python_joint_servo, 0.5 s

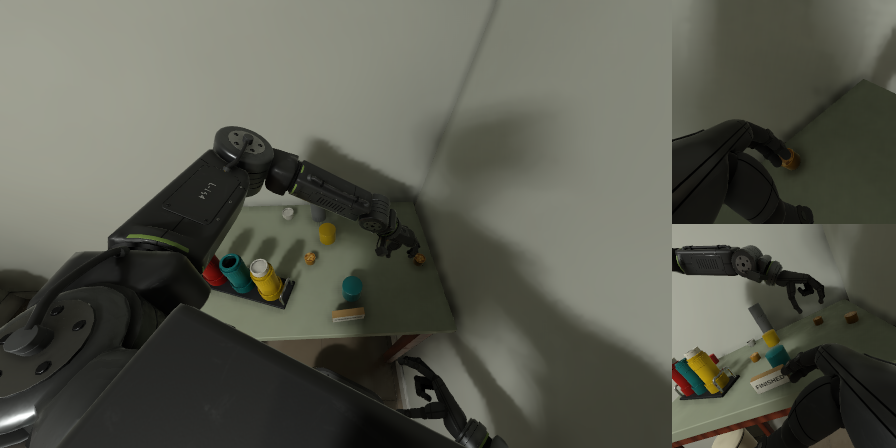R joints -50 14 4 124 94 -54 -21, 198 -88 102, -17 92 -34, 98 18 0, 77, tips 13 -6 105, 20 84 105, 5 84 105, -8 34 55, -18 32 50. L joints 85 24 -117 93 70 -26 20, 501 -10 113, -1 1 -100, -47 88 1, 50, tips 13 -8 105, 20 -70 105, 6 -71 105, -8 -34 55, -18 -33 50. Torso joints 873. Base. Head 23 52. Camera 122 29 676, 57 24 -78, 39 -92 0
right.servo_j([-0.878, 0.244, 0.074, 2.165, 1.647, -0.951, -0.371])
right.gripper.move(0.077)
right.move_thumb(0.013, -0.006, 0.105)
right.move_index(0.020, 0.084, 0.105)
right.move_middle(0.005, 0.084, 0.105)
right.move_ring(-0.008, 0.034, 0.055)
right.move_little(-0.018, 0.032, 0.050)
left.servo_j([1.487, 0.420, -2.048, 1.620, 1.223, -0.449, 0.349])
left.gripper.move(0.050)
left.move_thumb(0.013, -0.008, 0.105)
left.move_index(0.020, -0.070, 0.105)
left.move_middle(0.006, -0.071, 0.105)
left.move_ring(-0.008, -0.034, 0.055)
left.move_little(-0.018, -0.033, 0.050)
torso.move(0.873)
base.move(0.000, 0.000, 0.000)
head.move(0.400, 0.900)

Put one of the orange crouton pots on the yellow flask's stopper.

right.servo_j([-0.879, 0.244, 0.074, 2.168, 1.647, -0.951, -0.369])
right.move_thumb(0.013, -0.006, 0.104)
right.move_ring(-0.008, 0.034, 0.054)
left.servo_j([1.305, 0.281, -1.873, 1.472, 0.751, -0.732, 1.010])
left.move_index(0.020, -0.071, 0.105)
left.move_middle(0.005, -0.071, 0.105)
left.move_ring(-0.009, -0.034, 0.055)
torso.move(0.872)
